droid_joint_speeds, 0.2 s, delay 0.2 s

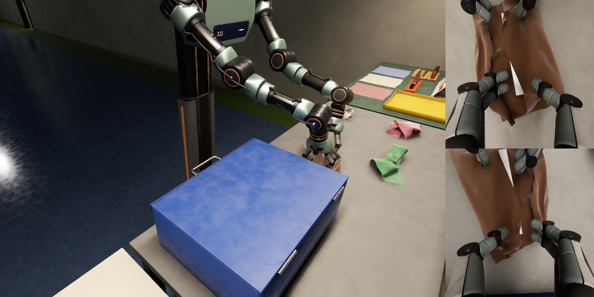R joints 43 -11 34 10 -71 -4, 624 -55 866, 8 31 -95, 99 12 12, 36, tips 0 -27 145, 12 26 147, -12 26 147. L joints 36 -10 44 13 -78 5, 589 59 862, 1 -36 -93, -100 -3 0, 37, tips 0 28 146, 12 -26 146, -12 -26 147. Torso joints 849. Base. Camera 880 -918 1458, -56 64 -54, 75 66 0

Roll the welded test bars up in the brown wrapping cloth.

[0.06, 0.00, -0.12, 0.01, 0.07, -0.01, 0.72, 0.000, 0.000, 0.000, 0.000, 0.000, 0.000, 0.000, 0.000, 0.000, 0.03, 0.01, -0.06, 0.01, 0.02, -0.01, 0.71, 0.000, 0.000, 0.000, 0.000, 0.000, 0.000, 0.000, 0.000, 0.000, 0.000, 0.000, 0.000, 0.00]
